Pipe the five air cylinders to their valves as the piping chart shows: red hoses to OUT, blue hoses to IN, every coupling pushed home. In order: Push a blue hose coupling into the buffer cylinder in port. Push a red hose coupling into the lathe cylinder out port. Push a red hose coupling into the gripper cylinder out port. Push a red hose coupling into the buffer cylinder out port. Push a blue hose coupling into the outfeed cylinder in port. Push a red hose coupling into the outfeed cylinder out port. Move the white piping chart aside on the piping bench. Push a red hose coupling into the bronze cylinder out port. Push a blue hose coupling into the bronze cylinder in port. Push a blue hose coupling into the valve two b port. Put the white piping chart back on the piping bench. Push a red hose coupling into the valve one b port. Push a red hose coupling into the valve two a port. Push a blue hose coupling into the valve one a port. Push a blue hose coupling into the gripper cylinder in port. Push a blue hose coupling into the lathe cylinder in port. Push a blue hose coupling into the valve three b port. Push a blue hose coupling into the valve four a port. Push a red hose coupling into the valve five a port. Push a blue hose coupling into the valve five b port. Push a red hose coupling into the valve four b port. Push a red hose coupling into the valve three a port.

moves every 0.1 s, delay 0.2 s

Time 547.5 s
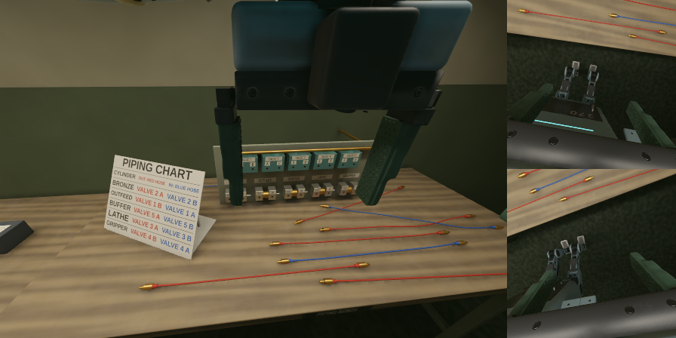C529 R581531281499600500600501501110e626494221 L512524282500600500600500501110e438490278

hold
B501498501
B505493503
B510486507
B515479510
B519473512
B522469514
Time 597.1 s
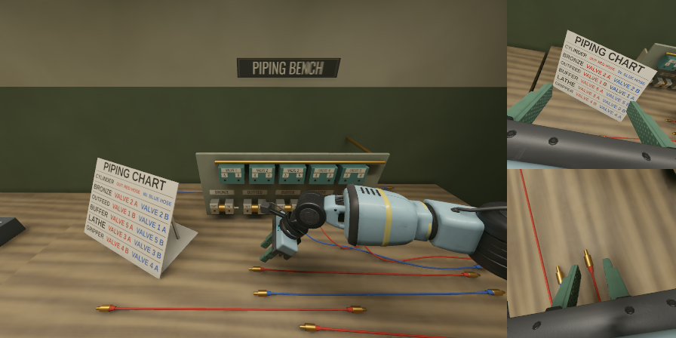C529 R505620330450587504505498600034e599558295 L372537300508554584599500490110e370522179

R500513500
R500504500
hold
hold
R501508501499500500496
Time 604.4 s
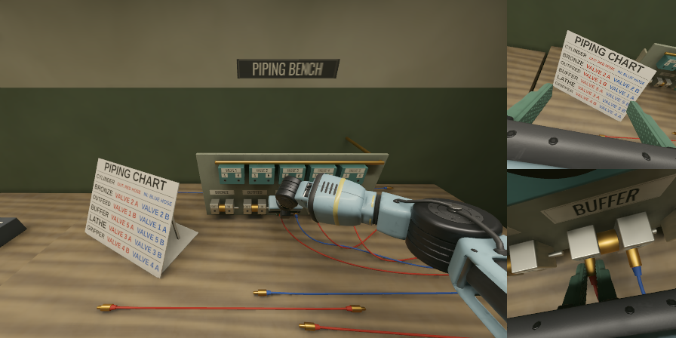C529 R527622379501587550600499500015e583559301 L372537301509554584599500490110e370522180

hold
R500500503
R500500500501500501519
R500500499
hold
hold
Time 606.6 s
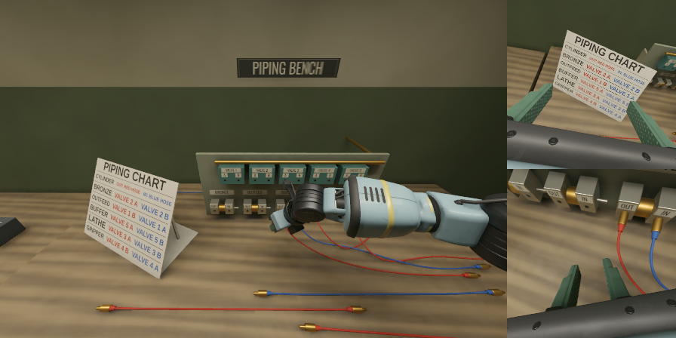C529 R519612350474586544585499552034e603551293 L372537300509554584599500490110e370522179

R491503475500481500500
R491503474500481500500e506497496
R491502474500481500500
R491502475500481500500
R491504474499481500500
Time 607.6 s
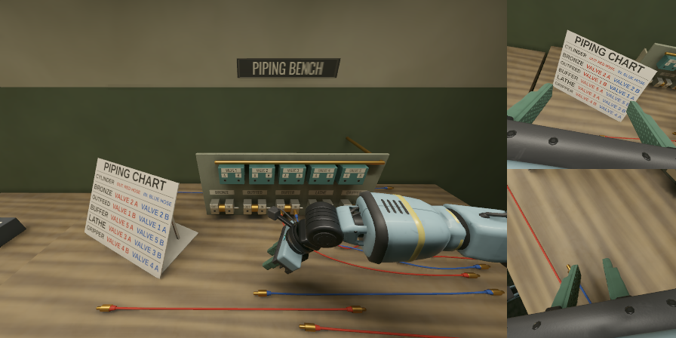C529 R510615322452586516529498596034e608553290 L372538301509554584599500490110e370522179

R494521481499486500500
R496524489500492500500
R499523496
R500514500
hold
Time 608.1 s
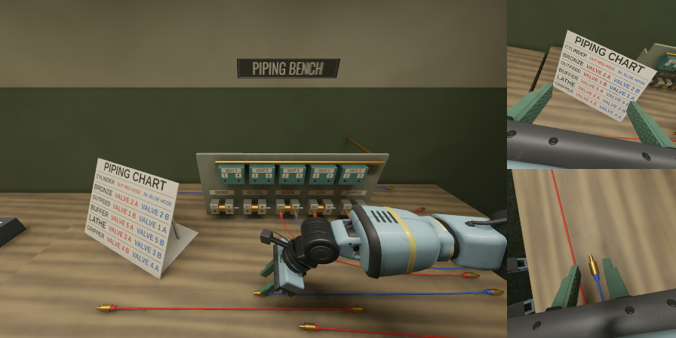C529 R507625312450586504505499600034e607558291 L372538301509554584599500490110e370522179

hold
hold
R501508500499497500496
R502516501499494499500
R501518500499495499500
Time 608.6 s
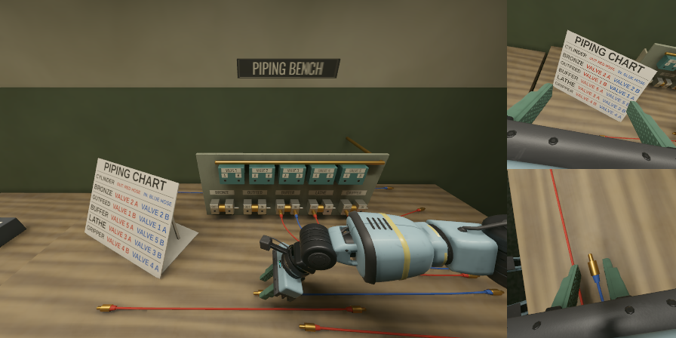C529 R507628313450586502503499600030e606560291 L372538301509554584599500490110e370522179

R500515500
R500510500500499500500
R500505500
R500502500
hold
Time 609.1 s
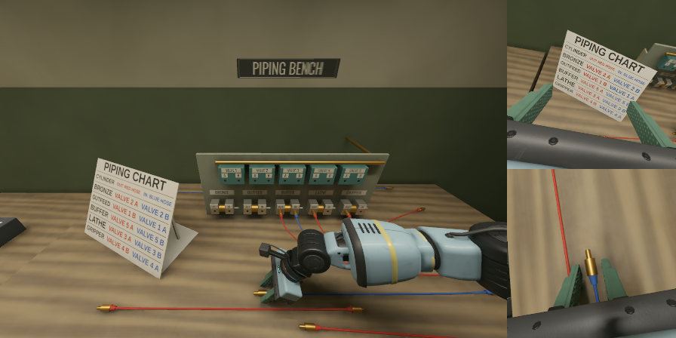C529 R507635313450587499498500600030e605564291 L372538301509554584599500490110e370522179

hold
R500500500500500500470
hold
hold
hold
hold
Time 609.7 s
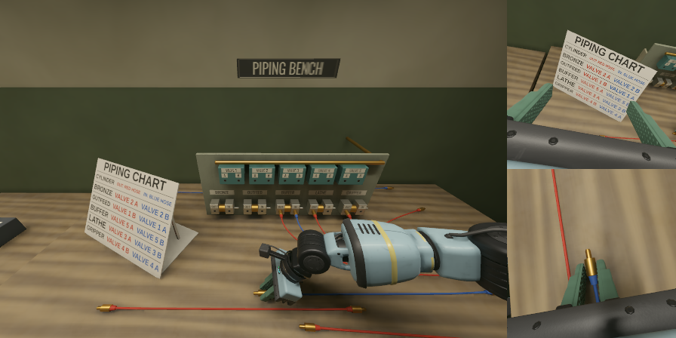C529 R507636312450587499498500600015e605564291 L372538301509554584599500490110e370522179

hold
R500488500e502491501
R500476501500501500500e504484501
R500470506500507500500e504482500
R500472512500513500500e503484500
R499478516500517500500
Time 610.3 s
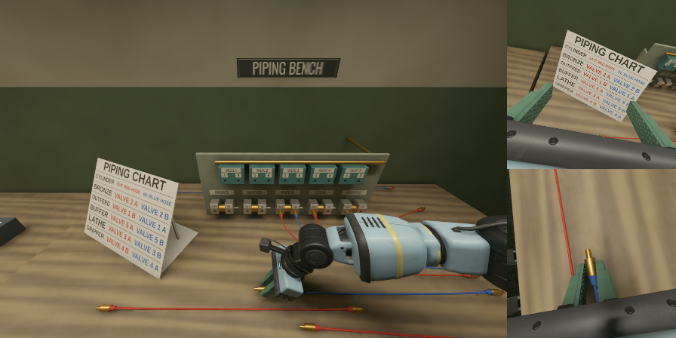C529 R507627313450587501503500600015e606558291 L372537301509554584599500490110e370522179

R499487517500518500500
R499491517500519500500
R500493517500519500500
R500493517500519500500
R500495517500519500500
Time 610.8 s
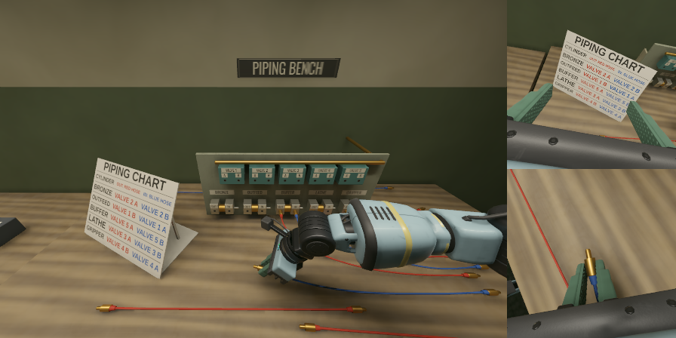C529 R507619322454587518536500593015e605554292 L372537301509554584599500490110e370522179

R500496517500519500500
R500496517500519500500e492497505
R501495517500519500500
R501495516500519500500
R501496515500519500500
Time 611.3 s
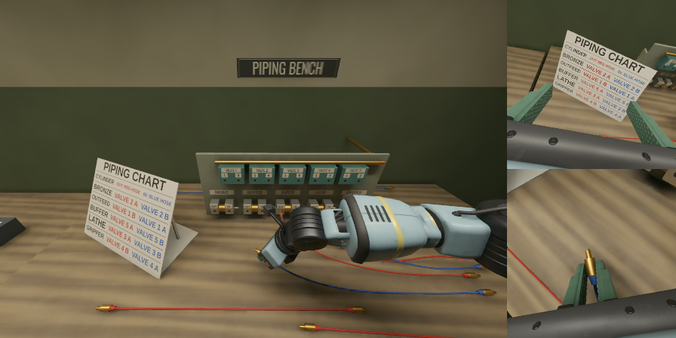C529 R507616332463587533567500574015e601553294 L372537300509554583599500490110e370522179

R501497516500519500500
R501496516500518500500
R501495516500518500500
R501496517500519499500e484496506
R501497518500519499500e482496506
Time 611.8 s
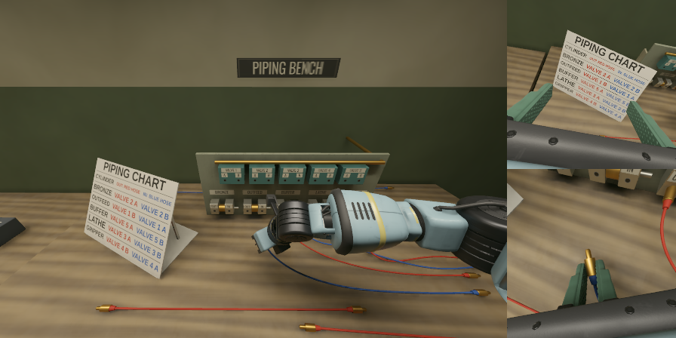C529 R507614340476587544589501546015e595554297 L372537300508554584599500490110e370522179

R501498519500519500500e482499506
R502500520500519500500
R502502526500519500500
R501505531500518500500
R500514535500512500500
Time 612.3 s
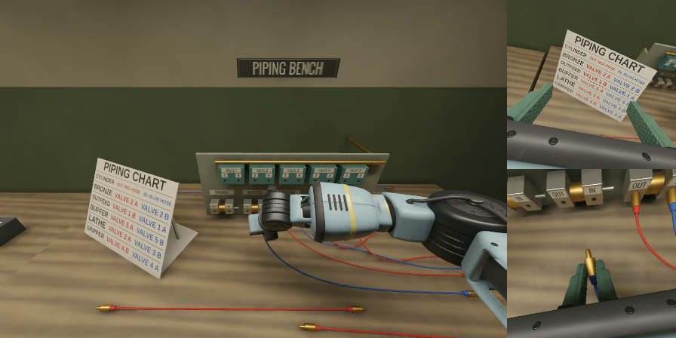C529 R508613352494587550599500512015e584554301 L372537301509554584599500490110e370522179

R500519537501506500500e478510503
R501519532
R501514523
R501508512500499500500
hold
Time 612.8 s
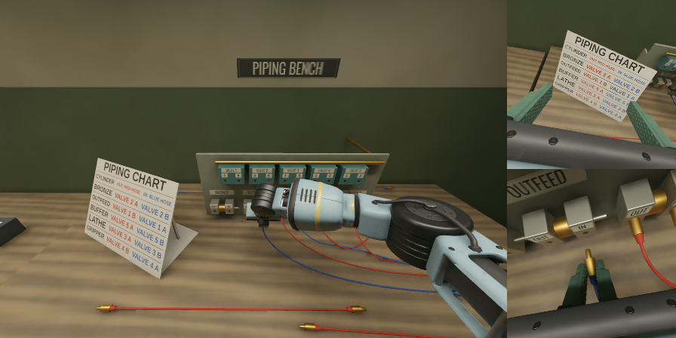C529 R509622369500587550600500499015e573560302 L372538301508554584599500490110e370522179

hold
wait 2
R500500502
R500500505
R500500506
R500499505
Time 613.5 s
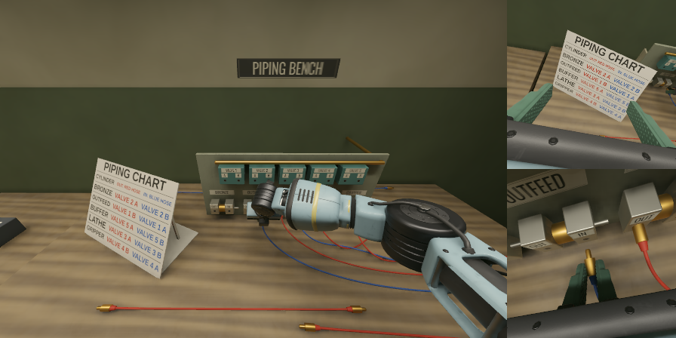C529 R509622371500587550600500500015e572560302 L372538301509554584599500490110e370522179

R500499505
R500500506
R500501505
R500500505
R500500505
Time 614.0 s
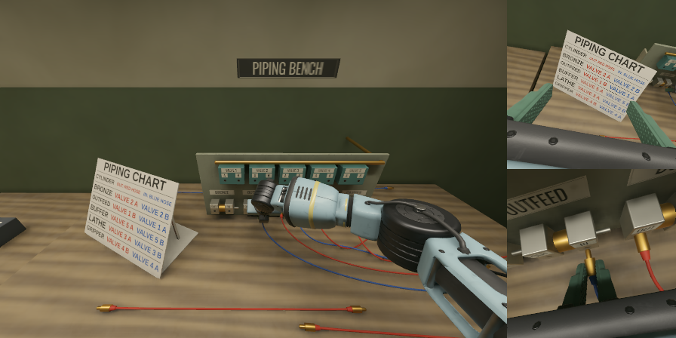C529 R509622374500587550600500500015e570561302 L372538301509554584599500490110e370522179

R500500506
R500501507
R500501508
R500501508
R500501509
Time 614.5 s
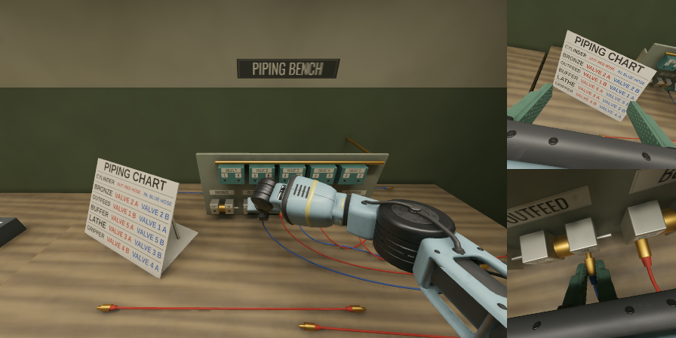C529 R509622377500587550600500500015e569561303 L372538301509554584599500490110e370522180

R500501511
R500501512
R500502513
R500501511
R500501510
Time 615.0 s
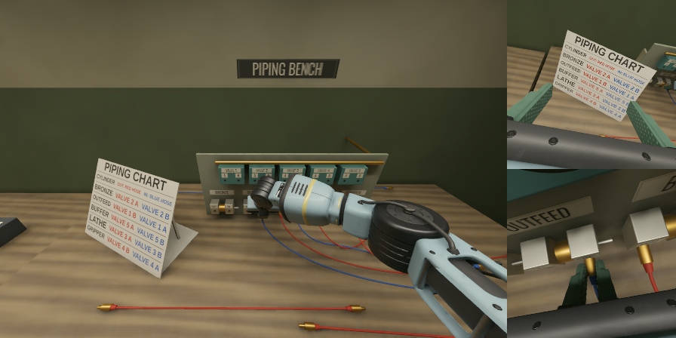C529 R509622379500587549600500500015e567561303 L372538301509554584599500490110e370522180

R500501509
hold
hold
R500501508
R500501505
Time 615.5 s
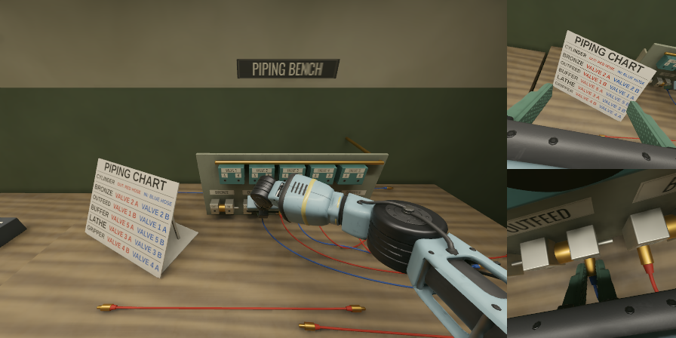C529 R509622379500587549600500500015e567561303 L372537301509554584599500490110e370522180

R500501502502500500519
R500501501
hold
hold
hold
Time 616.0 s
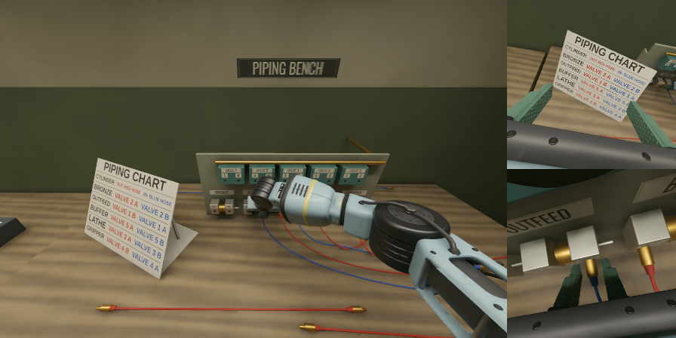C529 R509622378500587550600500500034e568561302 L372538301509554584599500490110e370522179

hold
R500498499
R500490494e506491501
R500481488500499500500e512485501
R503476477500495500500
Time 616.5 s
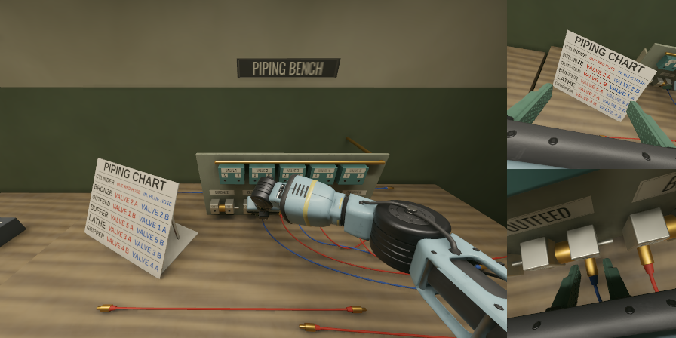C529 R509620377500586550600500500034e569560302 L372538301509554583599500490110e370522179

R506476468500490500500
R508484466500485500500
R509494467500483500500
R509500469500482500500e534496490
R509502470500482500500e532496489
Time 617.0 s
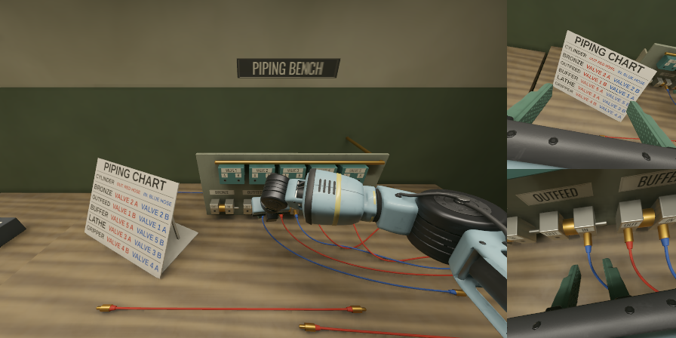C529 R512611361490586550598500520034e586554300 L372537301509554584599500490110e370522179

R510503469500482500500
R510504469499481500500
R510502470499481500500
R510503469500482500500
R510503469500482500500
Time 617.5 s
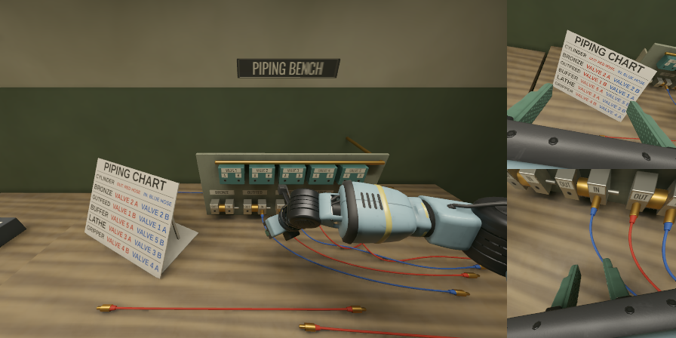C529 R517612345474586543585499553034e603553293 L372538301509554584599500490110e370522179

R510503469500482500500e523496485
R510503469500482500500
R510503469500482500500
R510503469500482500500
R510503468500482499500
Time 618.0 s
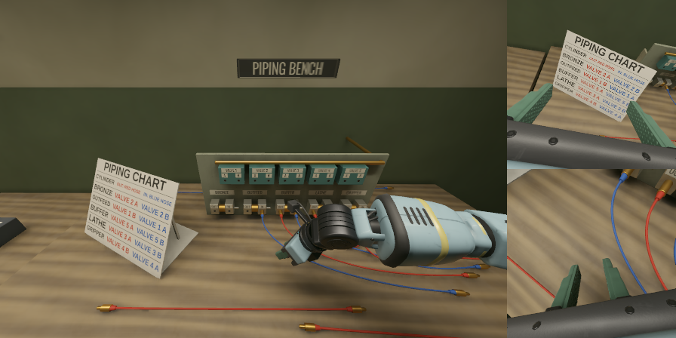C529 R523614327461586533562499578034e616553284 L372538301509554584599500490110e370522179

R510503468500482500500
R511503469500482500500
R511503469499482500500e516496484
R511503468499482500500
R511504468500482500500
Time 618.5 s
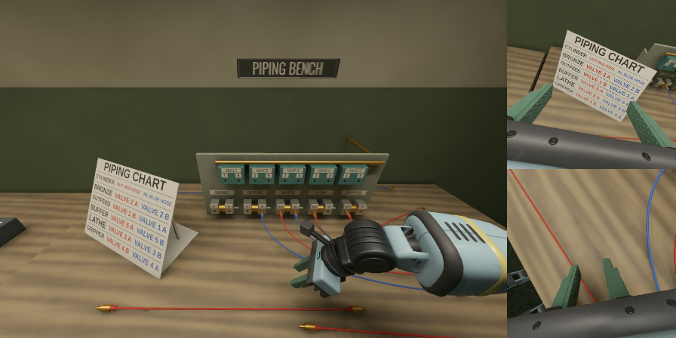C529 R529615310453586518532498595034e626552275 L372537301509554584599500490110e370522179

R511507469500482500500
R510515472500484499500
R508522478500488499500
R504525487500493500500
R502522497
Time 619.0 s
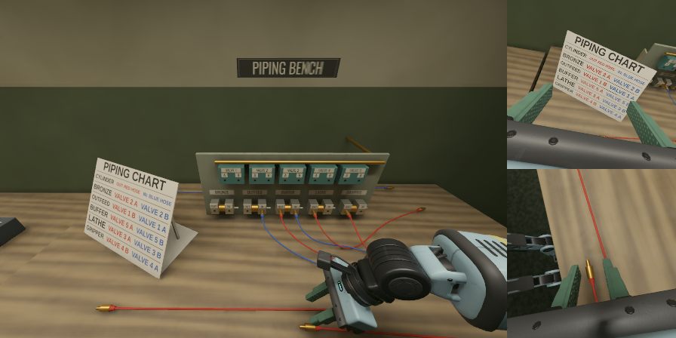C529 R534622294450587503503498600034e632554267 L372537300509554584599500490110e370522179

R501514500
hold
hold
hold
R500507501499502500496e498499503
R501514502498504500500
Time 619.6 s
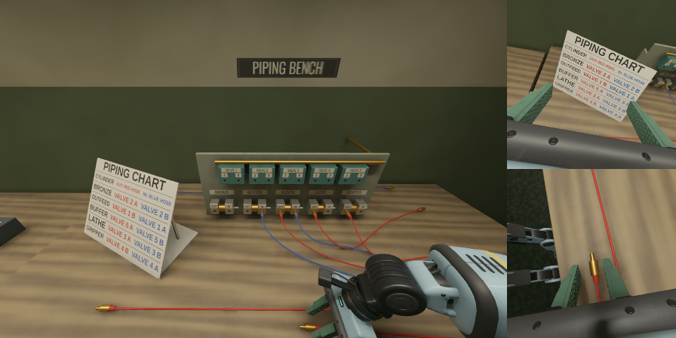C529 R535628293450586502500498600034e632557267 L372537300509554584599500490110e370522179

R501515502498503499500
R501513501
R500509500
R500505499
hold
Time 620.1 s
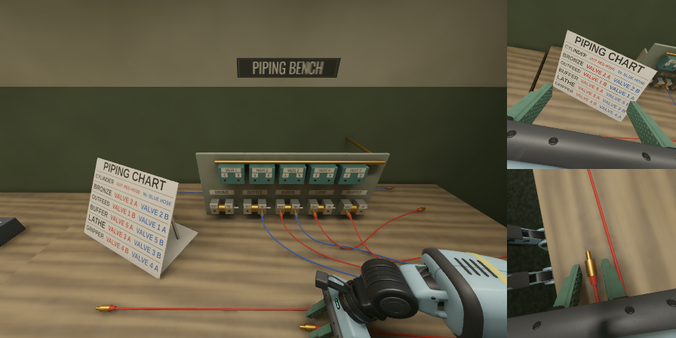C529 R535634294451587502504501600030e631560269 L372537300509554584599500490110e370522179

hold
R500500500500500500470
hold
hold
hold
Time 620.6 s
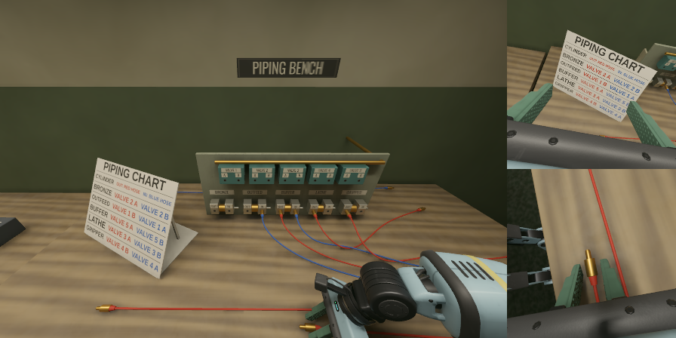C529 R535635294451587502504500600015e631560269 L372537300509554584599500490110e370522179

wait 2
R500489500
R499477502500501500500
R494469509500506500500
R488468516500512500500
R483476522500516500500
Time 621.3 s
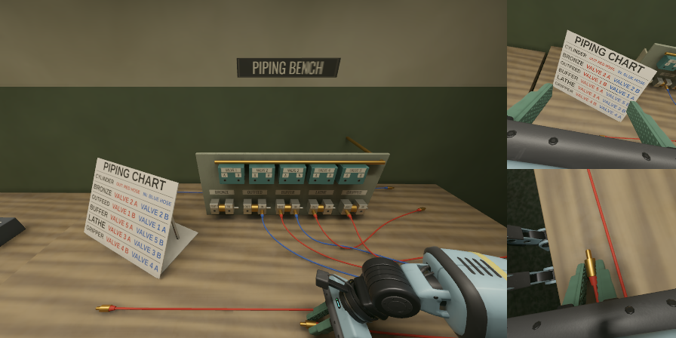C529 R535628295451587503506500600015e631557268 L372537300509554584599500490110e370522179

R482486525500518500500
R481493526500518501500e482498520
R481495526500518501500
R482495526500519500500
R482496525500519499500
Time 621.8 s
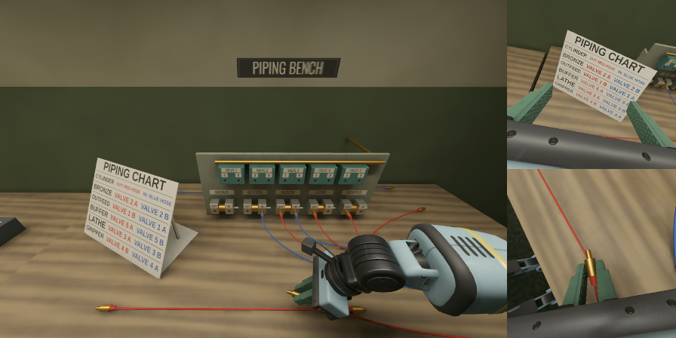C529 R525619307453587518537501593015e623555278 L372537301508554584599500490110e370522179

R482495525501519500500
R482495525500519500500
R483496525500519500500
R482496525500519500500
R482496525500518500500e471499518
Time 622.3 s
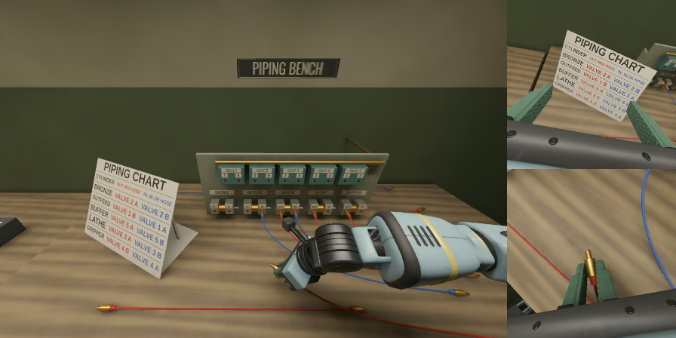C529 R515617321463587533567501574015e609557289 L372538301508554584599500490110e370522179

R483495525500518500500
R483495524500519500500
R483495524500519500500
R483496524500518500500
R483496524500518500500
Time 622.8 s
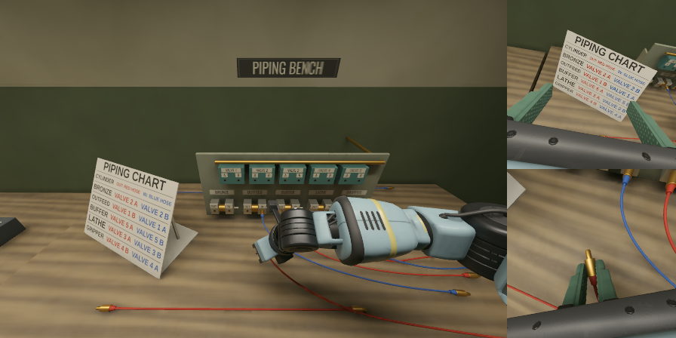C529 R506614335477587543589501546015e593557298 L372537300508554584599500490110e370522179

R483496525500519499500
R483498527500519499500
R484503534501517500500e460500506
R486509540501515500500e460503503
R491515542500510500500e466508501
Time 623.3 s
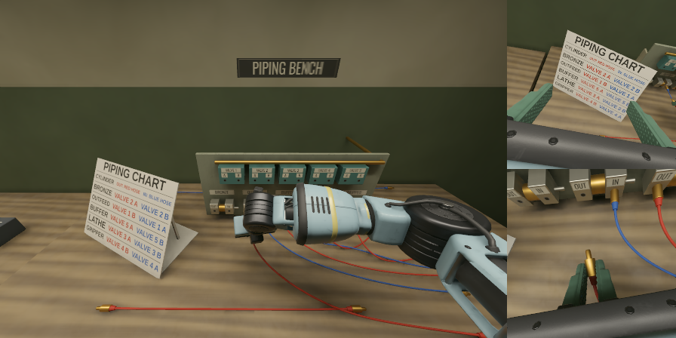C529 R496612349494587548599500512015e572558302 L372537300508554584599500490110e370522179

R497520539500504500500e474512499
R501519532e482511498
R501513523e486507498
R500508512
hold
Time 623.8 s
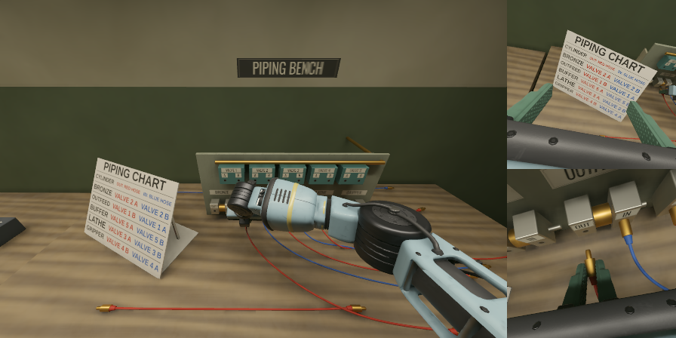C529 R493621369500587549600500500015e558563302 L372537301508554584599500490110e370522179

hold
R501500500
hold
hold
R501499501
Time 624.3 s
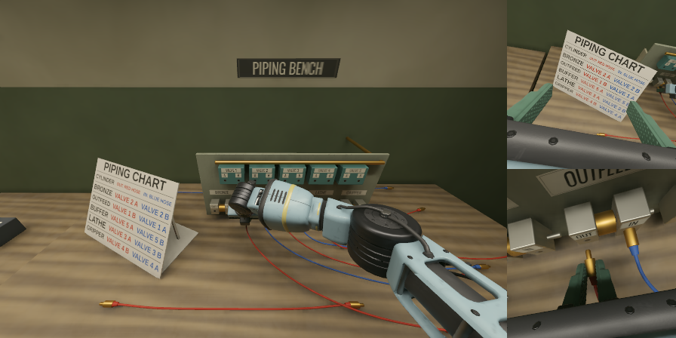C529 R493622371500587549600500500015e557563302 L372538301509554584599500490110e370522179

R502498503
R502498505
R501499505
R500500505
R500500505
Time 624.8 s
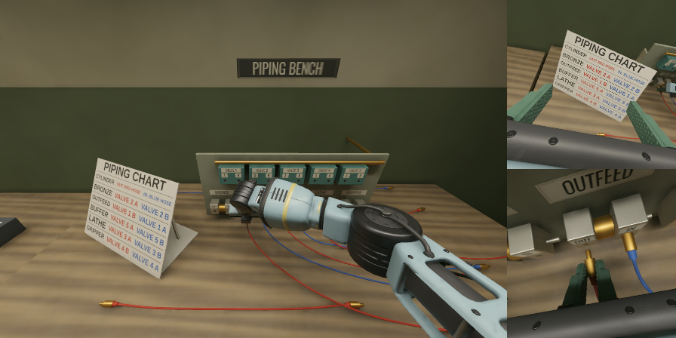C529 R494621373500587549600500500015e557563302 L372538301509554584599500490110e370522179

R500500505
R500500506
R500500505
R501500506
R501500507
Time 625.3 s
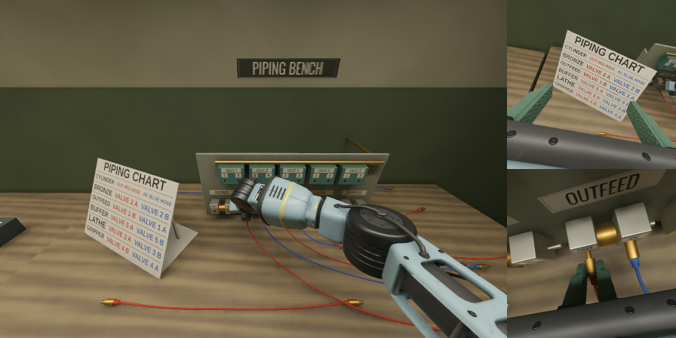C529 R494621376500587549600500500015e555563302 L372538301509554584599500490110e370522179

R501500509
R501500509
R501500509
R501501511
R501501513
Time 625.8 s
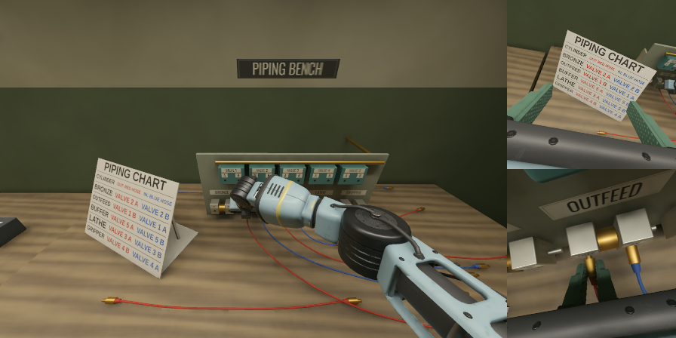C529 R494621378500588548600500500015e552563302 L372537301509554584599500490110e370522180

R501501514
R501500510
R501500508
hold
hold
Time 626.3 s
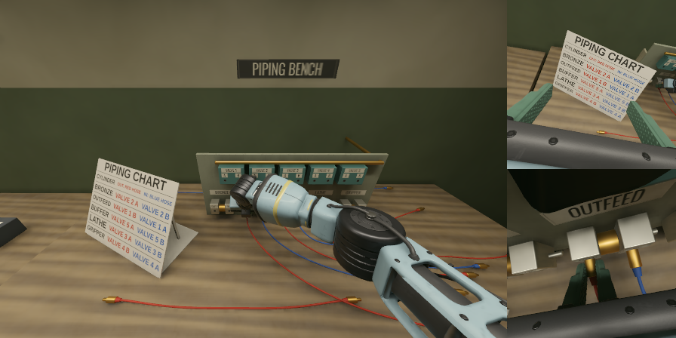C529 R494621379500588548600500500015e550564302 L372537301509554584599500490110e370522180

hold
R501500504
R501500500502501501519
hold
R501500500501500500500
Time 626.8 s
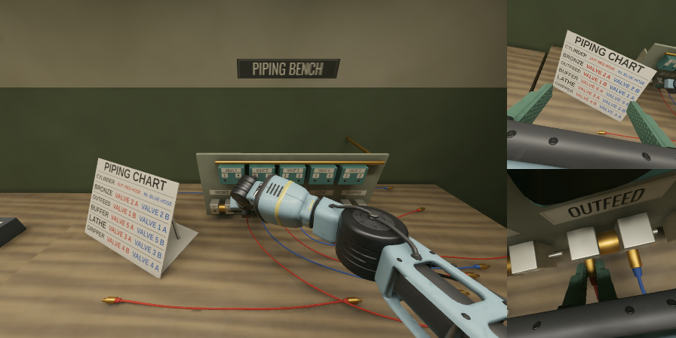C529 R494621378500587549600500500019e552564301 L372538301509554584599500490110e370522179

hold
hold
hold
R500498499
R500489494
R499480488
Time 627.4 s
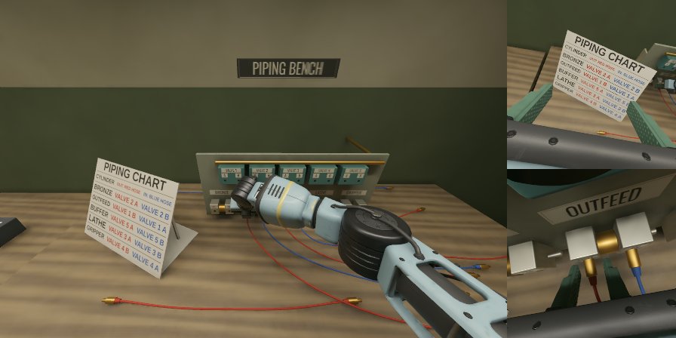C529 R494621378500587549600500500034e553563301 L372538301509554584599500490110e370522179

R500474476e521482504
R500473464
R500479455
R500489449
R500494447e518495500
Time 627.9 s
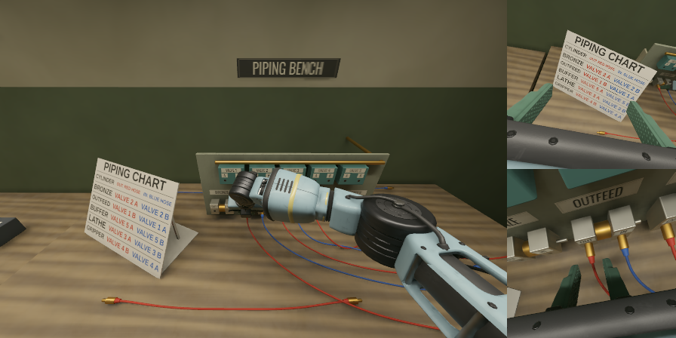C529 R494610365500587550600501500034e564556303 L372538301509554584599500490110e370522179

R500495447e513494500
R499496447e509497500
R499497447e505499499
R500497447e501500500
R499496448e497500500
